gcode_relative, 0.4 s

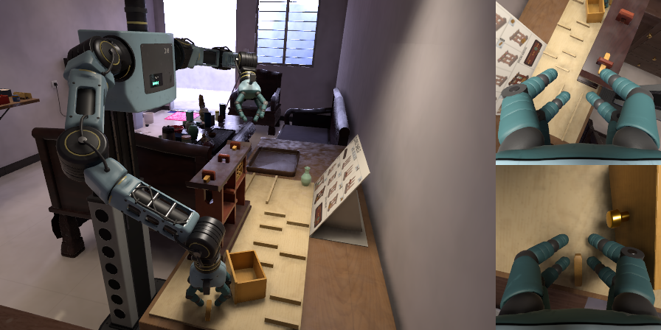R 419 -382 29, -7 24 -97, 96 27 0, 25, tips 19 -20 131, 19 21 131, -19 20 131, -19 -21 131. L 395 131 367, 22 -53 -82, -92 -40 0, 55, tips 19 36 131, 19 -35 131, -19 -20 131, -19 19 131. Base. Camera 628 -921 628, -20 90 -39, 97 23 3

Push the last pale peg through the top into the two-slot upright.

T1 G91 G1 X0.0 Y0.0 Z0.0 A0.0 B0.0 C0.0 S11.5
T1 M100 (thumb) 0.0 3.7 0.0
T1 M100 (index) 0.0 -3.4 0.0
T1 M100 (middle) 0.0 -3.0 0.1
T1 M100 (ring) 0.0 4.1 0.0
T2 G91 G1 X0.0 Y0.0 Z0.0 A0.0 B0.0 C0.0 S55.2
